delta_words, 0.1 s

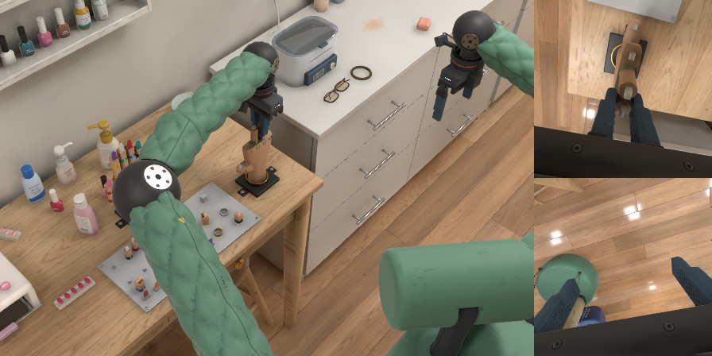R 457 1045 1208, 0 100 0, 73 0 68, 110. L -7 1131 1209, 1 100 0, -73 1 69, 17. Base. Camera 1313, 1 74 68, 100 -1 0

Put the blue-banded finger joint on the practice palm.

R right 0 tipaway 0 L up 1 tipaway 0 open 10 B500500500
